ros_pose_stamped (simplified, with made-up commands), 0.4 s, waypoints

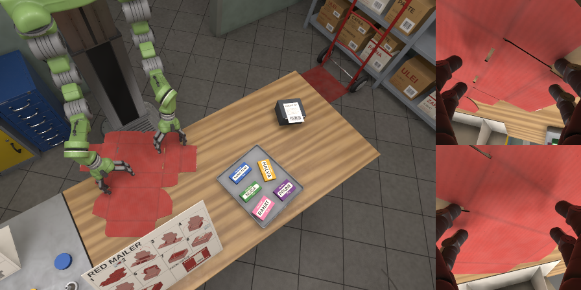R 608 -251 884, 31 22 -92, -3 97 23, 109, tips 18 -62 146, 18 62 146, -18 62 147, -18 -62 146. L 589 21 885, 35 -25 -90, 14 97 -22, 107, tips 18 61 146, 18 -62 147, -18 -62 147, -18 62 147. Base. Camera 1165 -186 2009, -35 31 -88, 59 80 4
right_pose: {position: {x: 0.6076, y: -0.2514, z: 0.8839}, orientation: {x: 0.004, y: 0.981, z: 0.114, w: 0.159}}
right_gripper: {position: 0.1089}
right_thumb: {thumb_x: 0.0182, thumb_y: -0.0625, thumb_z: 0.1460}
right_index: {index_x: 0.0184, index_y: 0.0624, index_z: 0.1464}
right_middle: {middle_x: -0.0184, middle_y: 0.0619, middle_z: 0.1467}
right_ring: {ring_x: -0.0184, ring_y: -0.0617, ring_z: 0.1465}
left_pose: {position: {x: 0.5888, y: 0.0209, z: 0.8847}, orientation: {x: 0.049, y: 0.974, z: -0.121, w: 0.183}}
left_gripper: {position: 0.1069}
left_thumb: {thumb_x: 0.0183, thumb_y: 0.0612, thumb_z: 0.1464}
left_index: {index_x: 0.0184, index_y: -0.0617, index_z: 0.1469}
left_middle: {middle_x: -0.0184, middle_y: -0.0617, middle_z: 0.1469}
left_ring: {ring_x: -0.0184, ring_y: 0.0621, ring_z: 0.1469}
base: {forward: 0.0000, left: 0.0000, turn_left: 0.000}

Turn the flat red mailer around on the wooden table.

right_pose: {position: {x: 0.6393, y: -0.2508, z: 0.8817}, orientation: {x: 0.005, y: 0.979, z: 0.119, w: 0.168}}
right_gripper: {position: 0.1095}
right_thumb: {thumb_x: 0.0181, thumb_y: -0.0623, thumb_z: 0.1461}
right_index: {index_x: 0.0184, index_y: 0.0617, index_z: 0.1465}
right_middle: {middle_x: -0.0184, middle_y: 0.0622, middle_z: 0.1466}
right_ring: {ring_x: -0.0184, ring_y: -0.0618, ring_z: 0.1464}
left_pose: {position: {x: 0.5324, y: 0.0070, z: 0.8820}, orientation: {x: 0.046, y: 0.976, z: -0.126, w: 0.170}}
left_thumb: {thumb_x: 0.0191, thumb_y: 0.0607, thumb_z: 0.1465}
left_index: {index_x: 0.0184, index_y: -0.0615, index_z: 0.1470}
left_middle: {middle_x: -0.0184, middle_y: -0.0616, middle_z: 0.1470}
left_ring: {ring_x: -0.0184, ring_y: 0.0619, ring_z: 0.1470}
base: {forward: 0.0001, left: 0.0000, turn_left: 0.000}
